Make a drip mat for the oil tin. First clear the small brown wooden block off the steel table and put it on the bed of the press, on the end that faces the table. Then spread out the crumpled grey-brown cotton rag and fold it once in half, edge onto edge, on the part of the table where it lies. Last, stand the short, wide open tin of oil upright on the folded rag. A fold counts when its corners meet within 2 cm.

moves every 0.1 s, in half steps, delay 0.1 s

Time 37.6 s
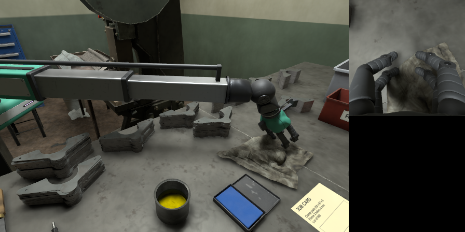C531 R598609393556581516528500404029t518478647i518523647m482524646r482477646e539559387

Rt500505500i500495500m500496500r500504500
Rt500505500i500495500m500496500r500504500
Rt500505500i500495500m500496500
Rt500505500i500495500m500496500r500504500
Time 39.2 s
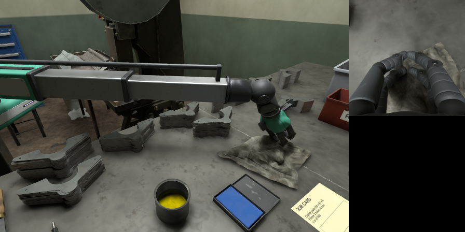C531 R598609393556581516528500404000t518495649i518507649m482510647r482492646e539559387

Rm500495500r500504500
Rm500495500r500505500
Rm500494499r500506499
Rm500493499r500507499
Rt500506497i500491496m500495498r500504498
Rt500513494i500481491m500485493r500514493
Rt500521488i500470482m500473485r500526485
Rt500529482i500459471m500462476r500536475
Rt500529481i500459470m500462475r500537474
hold
Rt500528482
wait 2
R501492503506504494500
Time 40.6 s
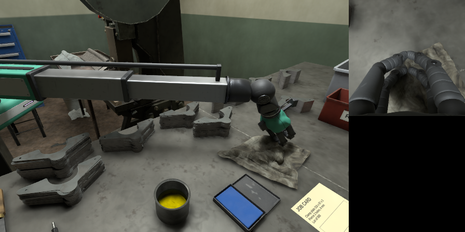C531 R598609393556581516528500404000t518497647i518506649m482510647r482494647e539559387

R498480503513510487500
R493464500522516479500
R490456501527520474500
R492456502528522477500
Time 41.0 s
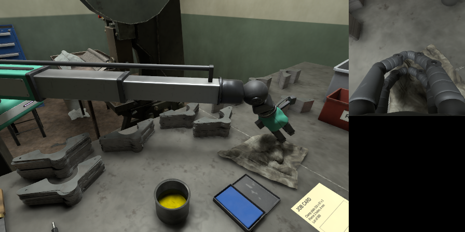C531 R597602394569570520518511402000t518497647i518506649m482509647r482494647e530559385

R491458506530522481500
R490462508533524485500
R490466508533526488500r500536475
R489472510535526493500r500537474
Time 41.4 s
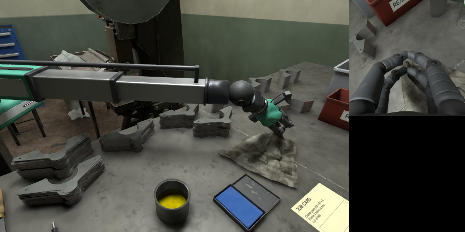C531 R595593395580556521502533406000t518497647i518506649m482505645r482496646e521559386

R490476513535524496500m500467478r500535475
R492478514534524498500
R491480511534524498500
R491480511535524496500t500499499i500499498m500503501r500499500
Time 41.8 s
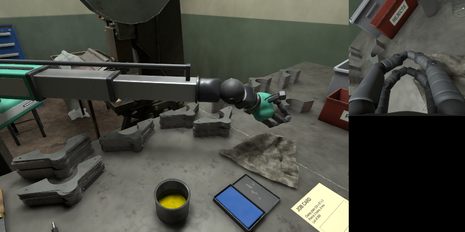C531 R593588398585548520486558419000t518497647i518506649m482505645r482495646e516558389

R491482511535522496500t500498499i500500498
R492486509528516496500t500499498i500498497m500501500r500500499
R494490506520510498500t500503497i500493496m500496498r500505497
R498494503510506499500t500504498i500493497
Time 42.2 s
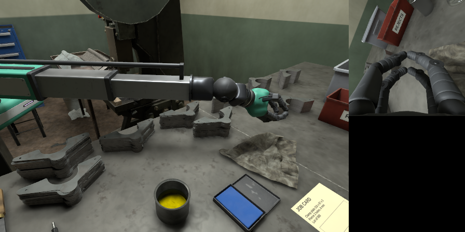C531 R592585400589542518478574436000t518494646i518507647m482507646r482494646e512559392

Rr500505498
hold
hold
R505506499490494501500t500501499i500497498m500498499r500502499
R510512495479490504500t500491500i500507500m500507500r500493500
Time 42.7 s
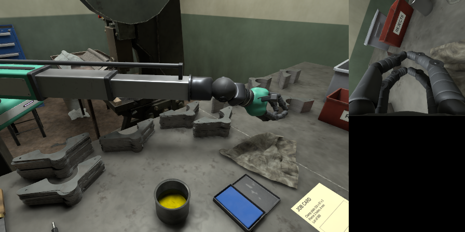C531 R592584400589542518478574436000t518494646i518506647m482507646r482494646e513559392

R518518490472486504500t500481500i500518500m500517501r500482501
R522520487466482505500t500480501i500521501m500519501r500479501
R524524484462482505500t500487500i500515500r500485500
R523524486461480507500t500495500
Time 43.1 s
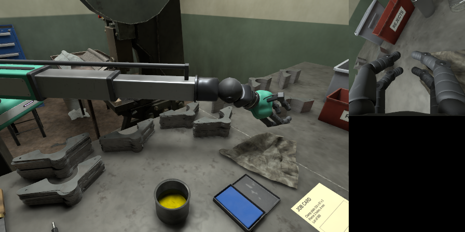C531 R596589397586549518485557419032t518475647i518523647m482523647r482477647e519559390

R523522486464478506500t500499500m500502500
R523522486464478506500
R523522486464478506500t500501500i500499500
R524522487465476507500i500499500
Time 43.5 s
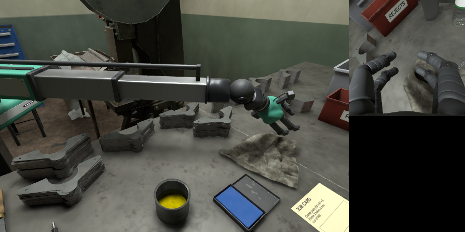C531 R601594394581557516498530405039t518473647i518527647m482527647r482473646e527559388

R524520484465476507500t500501500m500499500r500501500
R523520486468476506500
R518516490475480506500
R511510493482486503500
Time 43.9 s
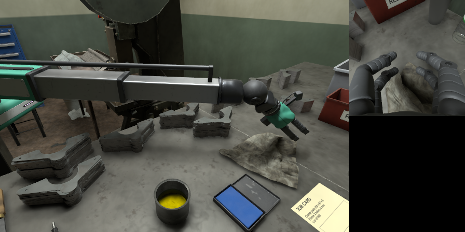C531 R606599391575565515515506401037t518474647i518526647m482526647r482474646e536559385

R504504498
R501502498497498501500
hold
R500500500
